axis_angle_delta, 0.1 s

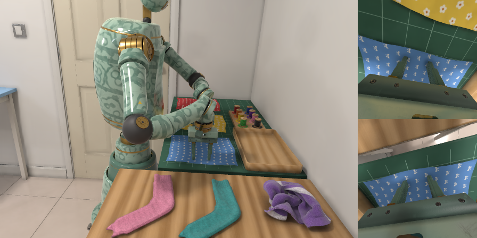R 338 -280 17, 1 0 -100, -100 0 -1, 50. L 340 -88 14, 0 1 -100, 100 0 0, 50. Base. Camera 270 -1186 521, -3 93 -36, 100 5 4

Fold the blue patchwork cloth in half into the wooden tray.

right position: 0.0 0.0 -0.2
left position: -0.1 0.0 -0.2
base: 0.0 0.0 0.0
